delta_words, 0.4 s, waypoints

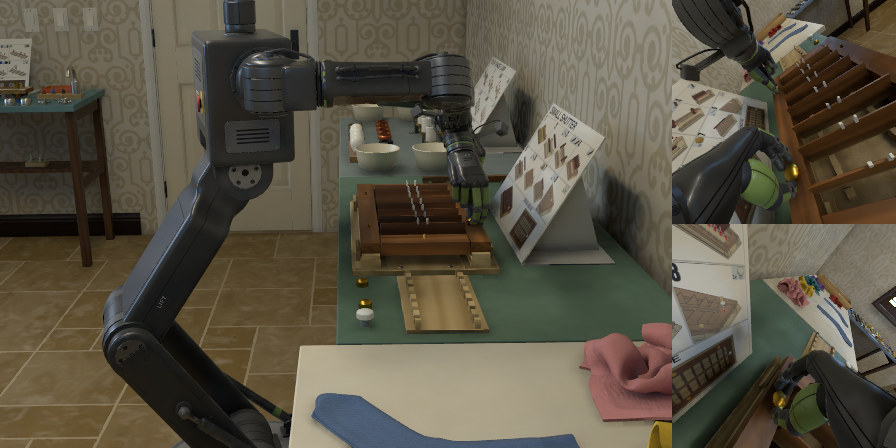R 284 517 1682, 1 100 -2, 15 -2 -99, 22, tips 12 25 125, 24 62 126, 6 63 125, -10 42 56, -22 42 51. L 289 517 1939, 0 100 -1, -16 1 99, 21, tips 15 -28 124, 25 -66 125, 6 -62 124, -10 -43 56, -22 -42 51. Base. Camera 588, -1 30 95, 100 2 0

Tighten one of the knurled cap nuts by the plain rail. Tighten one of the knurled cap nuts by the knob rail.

R up 6 ccw 36 open 6t502500499i500507500m500504500r500499506l501497505 L left 3 up 6 away 2 ccw 37 open 5t501501500i500498500m500495500r500501502l500501502 B500500500
